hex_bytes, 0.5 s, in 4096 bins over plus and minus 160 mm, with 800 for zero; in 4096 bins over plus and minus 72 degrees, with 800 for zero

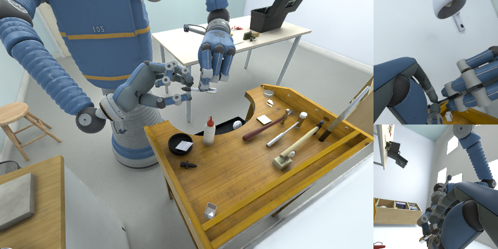R -9 326 478, 99 2 -10, 10 -47 87, 31, tips 26 46 198, 42 103 200, 11 103 200, -18 65 107. L 51 330 468, -17 81 -56, -4 57 82, 0, tips 30 -58 176, 33 -89 179, 11 -72 101, -19 -69 90. Camera 826, -1 72 69, 100 1 0

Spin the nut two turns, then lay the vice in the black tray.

8048097F27FA7FAE29D527FF82C7F78017EB7FC7F77E27F98008007F28048017FC800800800FFF800800800800800800800800800800800800
